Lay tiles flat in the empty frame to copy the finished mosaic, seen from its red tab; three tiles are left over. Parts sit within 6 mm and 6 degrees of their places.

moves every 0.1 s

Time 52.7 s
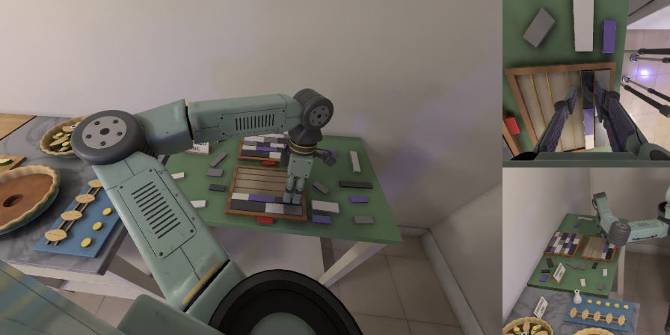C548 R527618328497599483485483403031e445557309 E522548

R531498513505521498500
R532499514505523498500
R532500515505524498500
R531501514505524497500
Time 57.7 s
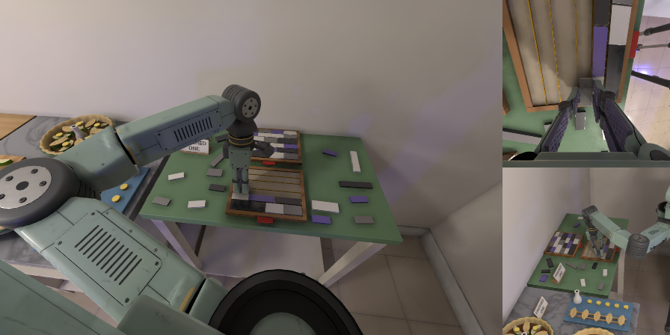C548 R491619336498598482489482402021e426562286 E522548

R501503500
R501506500
R500506501
R499504501
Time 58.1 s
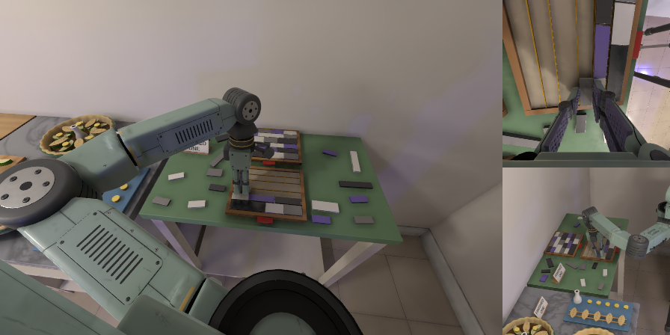C548 R491621337498598482489482402021e426562286 E522548

R499502501
R499502501
hold
hold
hold
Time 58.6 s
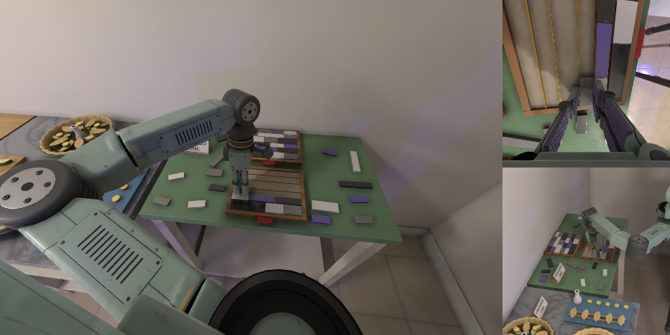C548 R491622337498598482489482402021e425563286 E522548

R500500500500500500510
R500500500500500500507
hold
hold
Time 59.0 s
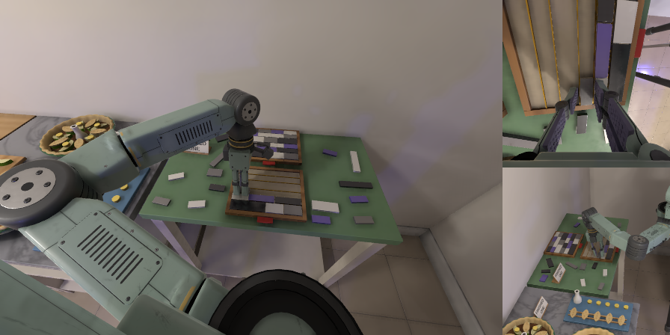C548 R491622337498598482489482402028e425563286 E522548

R500496500
R500488500
R492485501502501500507
R477490503505501500500
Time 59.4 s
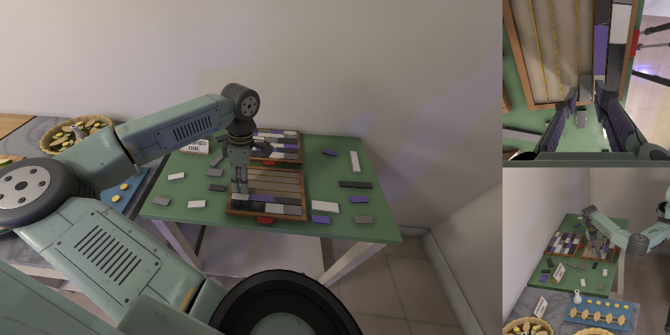C548 R489618337498599483489483402028e425561285 E522548

R465496504507502499500
R459500504509503499500
R464505504509502499500
R476510503508502499500
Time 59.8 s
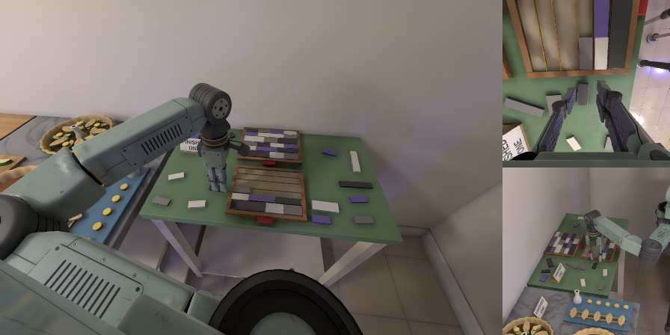C548 R474618339499600495485495401035e419564271 E522548

R487511502
R494508500502501500500
R498504500501500500500
hold
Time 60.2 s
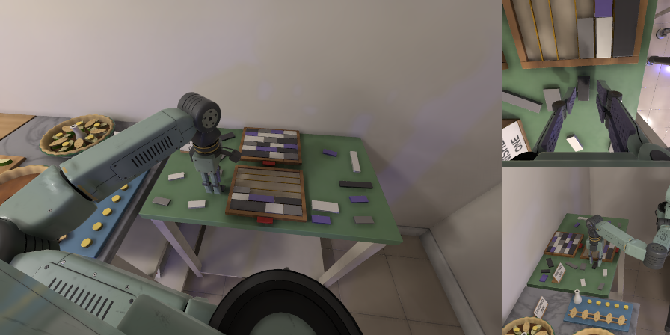C548 R470621339500600500484500401035e417567266 E522548

hold
hold
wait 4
R500502502500501500500
R500504504500503500500
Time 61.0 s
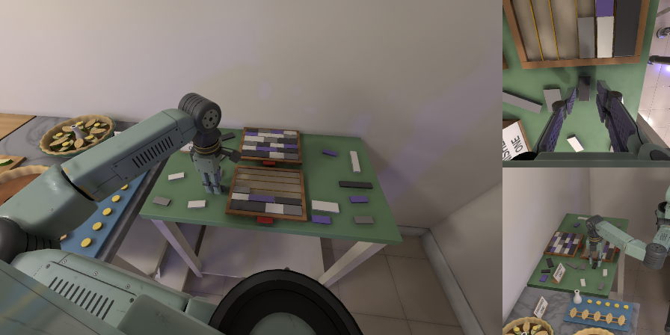C548 R470622340500600500483500401035e417567267 E522548

R501507504
R501509501
R500508500
R499504500
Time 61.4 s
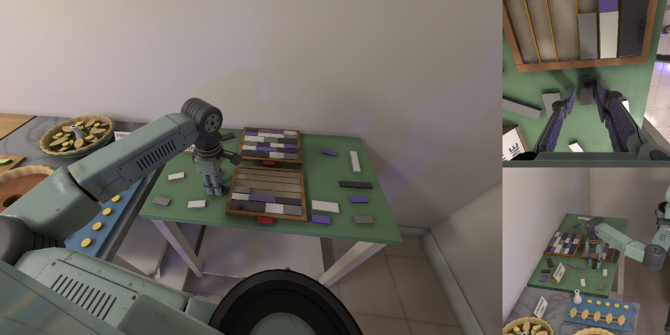C548 R470625340500600500481500402035e417569268 E522548

R500502500
R500501500
hold
hold
R500500500500500500480
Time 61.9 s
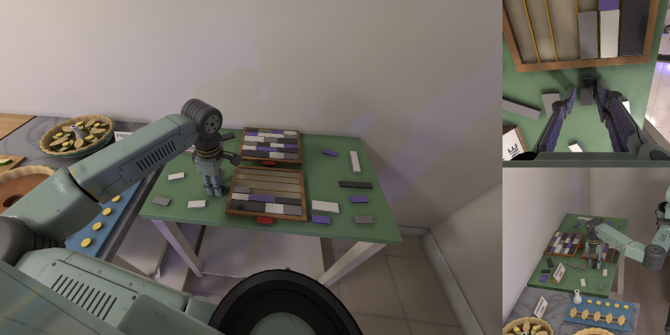C548 R470625340500600500481500402035e417569267 E522548

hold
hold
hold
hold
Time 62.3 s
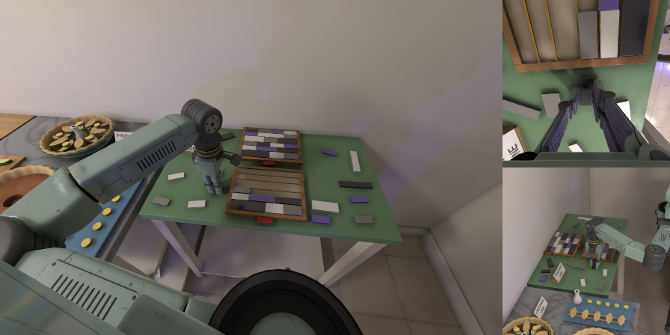C548 R470626340500600500481500402021e417569267 E522548

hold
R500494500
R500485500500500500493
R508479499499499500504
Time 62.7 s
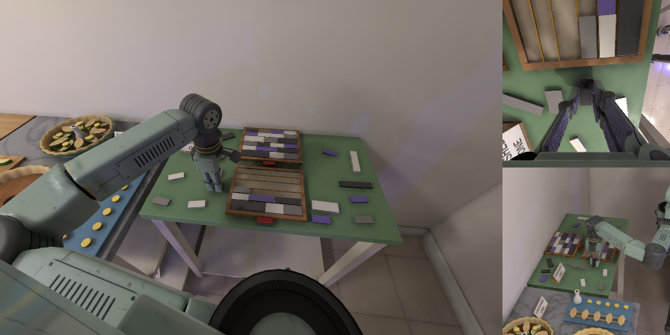C548 R471621340500600500482500402021e417568267 E522548

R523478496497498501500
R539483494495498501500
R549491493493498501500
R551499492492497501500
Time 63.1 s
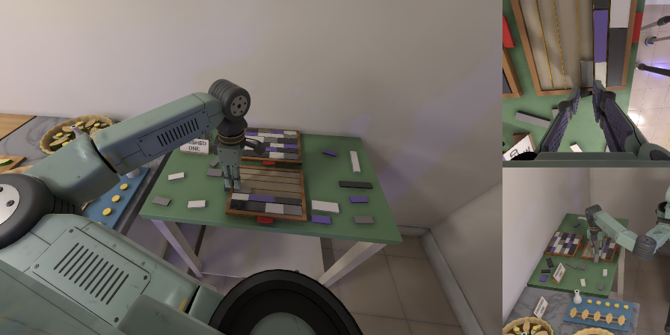C548 R488615338498600492485491401020e422561278 E522548

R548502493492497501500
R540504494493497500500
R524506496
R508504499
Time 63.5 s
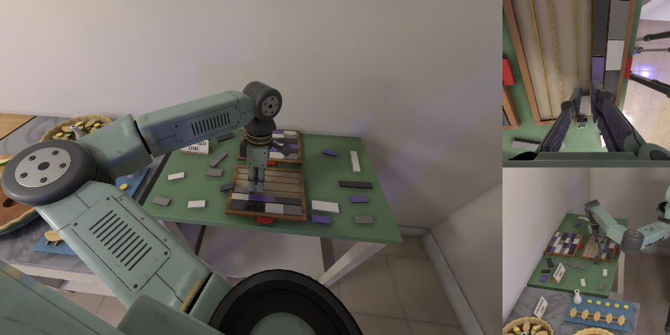C548 R502617335498599484489484402015e430559292 E522548

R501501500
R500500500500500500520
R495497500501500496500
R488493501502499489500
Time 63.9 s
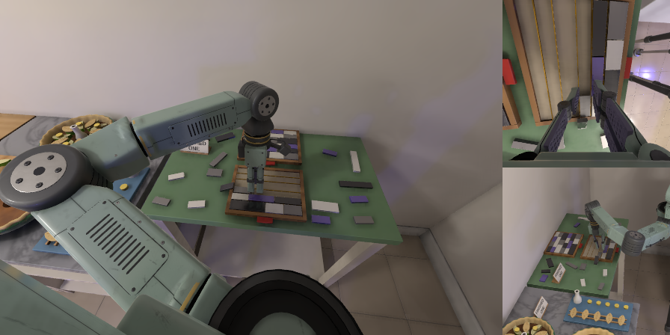C548 R501616335502599485488485402027e429560291 E522548

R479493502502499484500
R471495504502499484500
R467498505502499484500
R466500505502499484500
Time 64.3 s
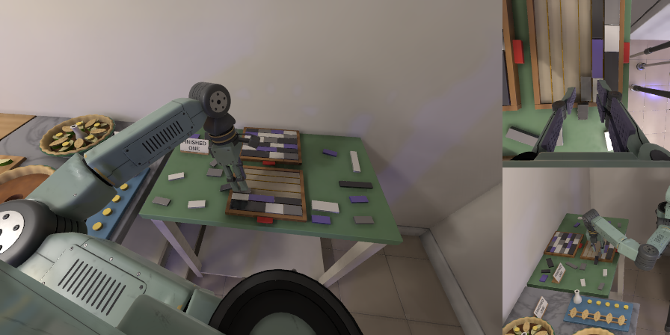C548 R488615337527596488487491401035e419571275 E522548

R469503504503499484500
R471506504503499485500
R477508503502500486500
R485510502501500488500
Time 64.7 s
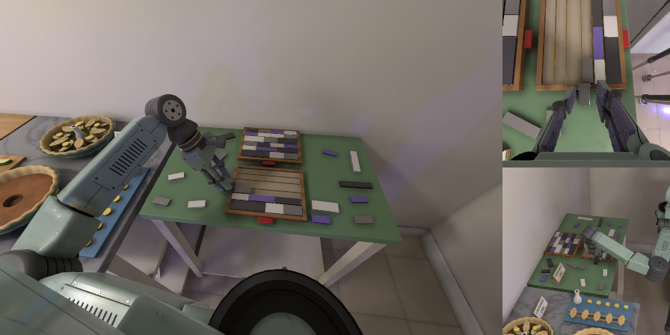C548 R477617339548588492486498401035e415585263 E522548

R492509502501499492500
R497506501
R500503500
hold
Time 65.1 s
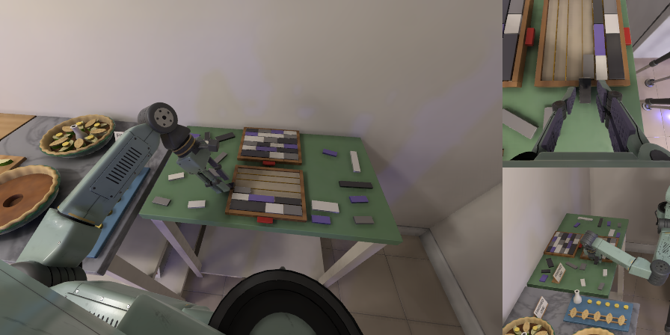C548 R476620339552585493487499401035e415590261 E522548

hold
hold
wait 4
R502506501
R503511502501500501500
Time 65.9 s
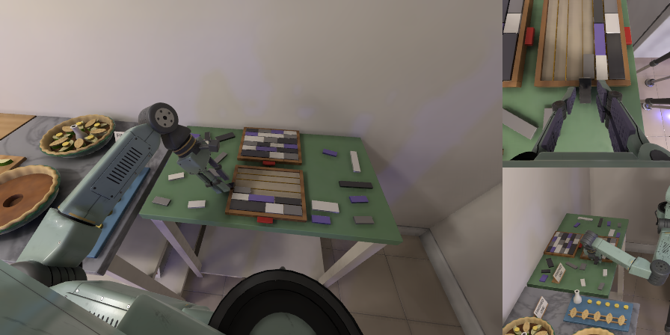C548 R476620339552585493487499401035e415590261 E522548

R503509501
R502505499
hold
R501501500
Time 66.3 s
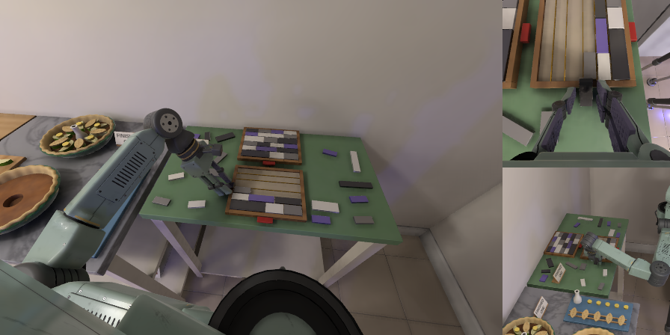C548 R477623339551586493487500401035e416591261 E522548

hold
hold
R500500500500499500480
hold
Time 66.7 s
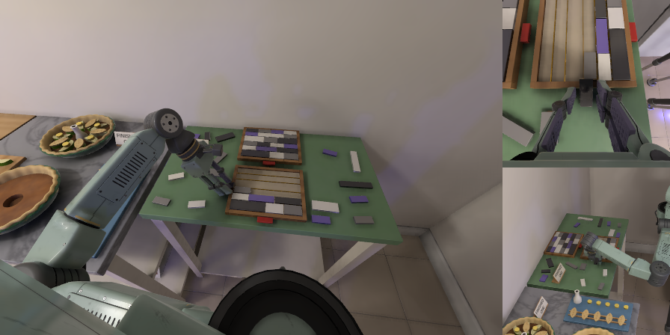C548 R477623339551586494488500401034e416591260 E522548

R500500500500500500500
hold
hold
hold
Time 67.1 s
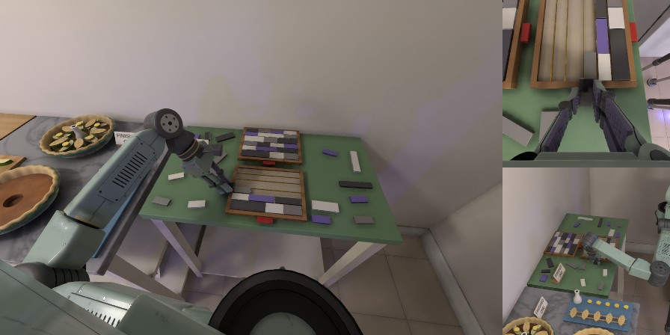C548 R477623339551586494488500401021e416592260 E522548

R500498500500500500493
R500490500500500500504
R502482500500500501500
R513483498498500506500
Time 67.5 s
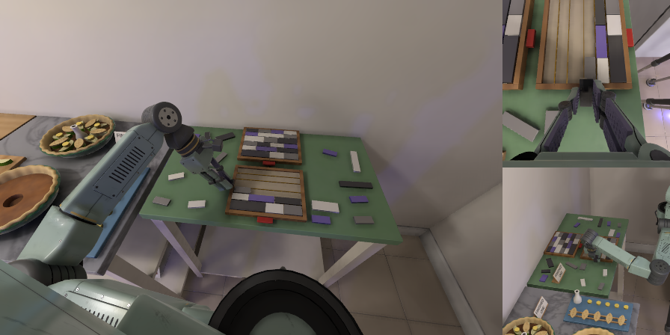C548 R477619339550586494488500401021e415589261 E522548

R525487496497501513500
R534493495496502519500
R538497494496502522500
R538500494496501523500
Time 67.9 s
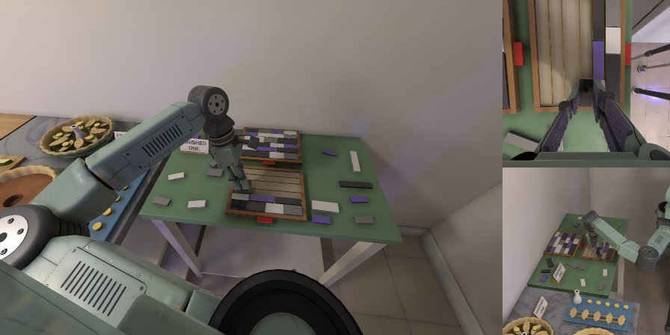C548 R493616337522597487487490401021e419574275 E522548

R534502495496501521500
R527506496496501517500
R519508497497501512500
R511507498499501506500
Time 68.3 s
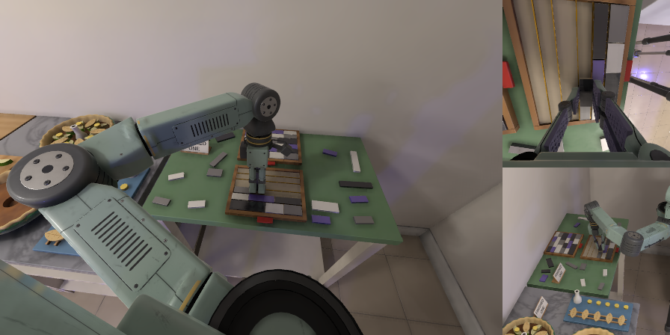C548 R503618335499598482489482402021e430561292 E522548

R505505499500500502500
R501503500
hold
hold
hold
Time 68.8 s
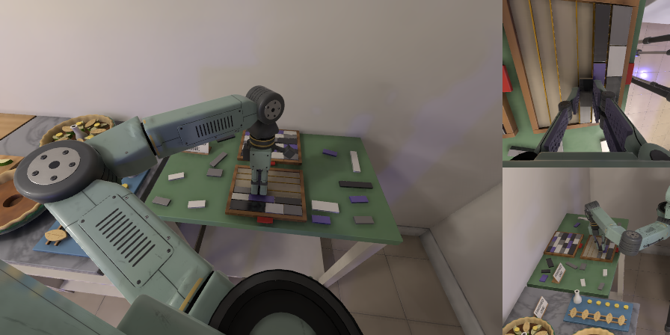C548 R504620335498598482489482402021e431561294 E522548

R500503500
R499506500
R499506500
R499503500
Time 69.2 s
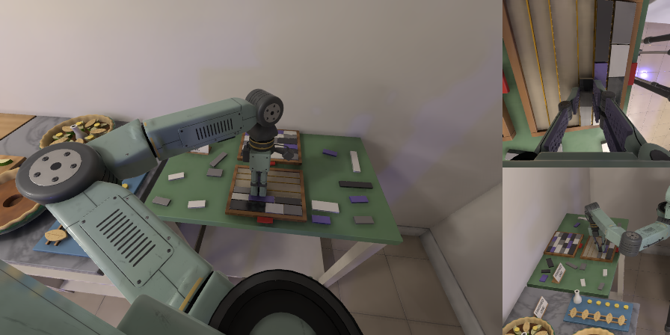C548 R504622335498598482489482402021e431562294 E522548

R499502500
R499501501
hold
R500500501499500501500
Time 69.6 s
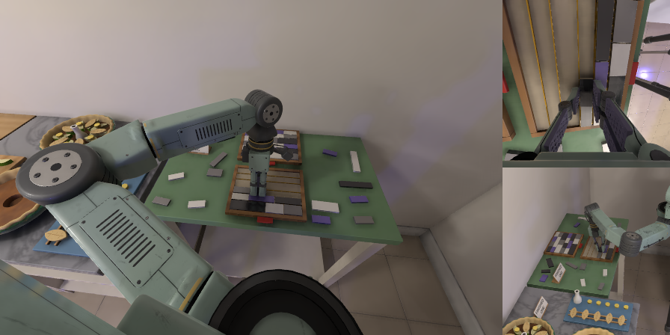C548 R503622335498598482489482402021e430562294 E522548

hold
R500500500500500500500
R500501500501500500510
R500501500500500500507
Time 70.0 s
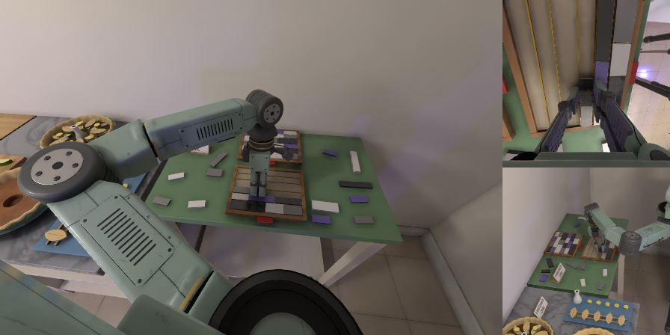C548 R503622335498598482489482402025e431562294 E522548

hold
hold
R500498500
R500492500
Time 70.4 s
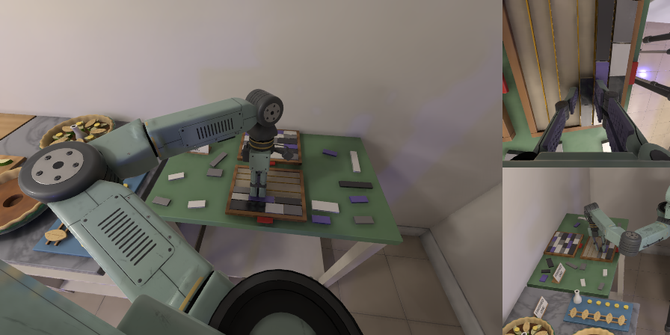C548 R503621335498598481489481402028e431562294 E522548

R497486500501500500507
R481487504502498500500
R464492508502495500500
R452497511503493499500
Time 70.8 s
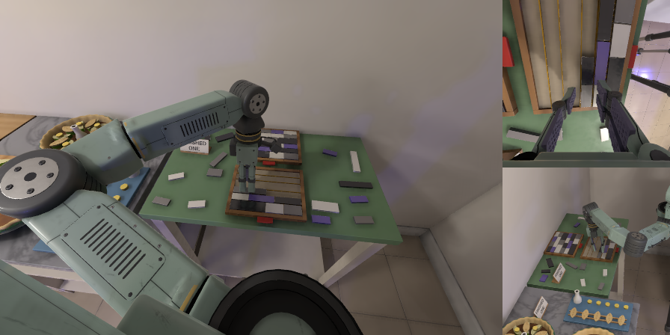C548 R493617338499599484494484401035e428560289 E522548

R448499512504493500500
R446500512504492500500
R447500512503492500500
R447500512504492501500
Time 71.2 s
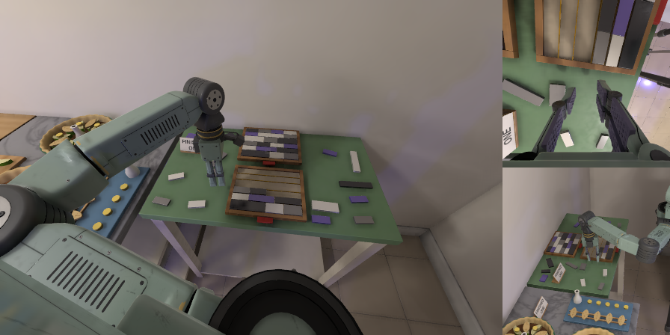C548 R470617343501599489506489401035e420562275 E522548

R447500511504492501500
R447500511504492501500
R448501512504492501500
R450502512504492502500
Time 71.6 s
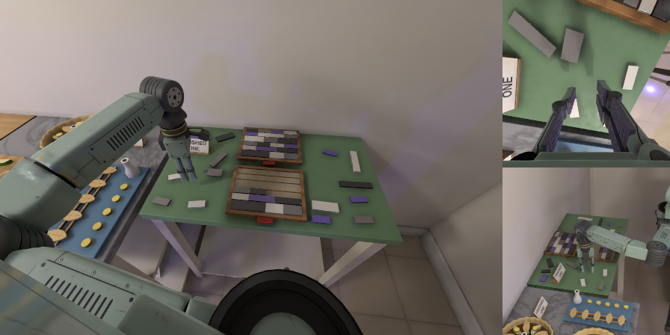C548 R447617348502600495518495402035e417564266 E522548

R456504510504492502500
R468508507503493501500
R481511504502495501500
R493509502502498501500
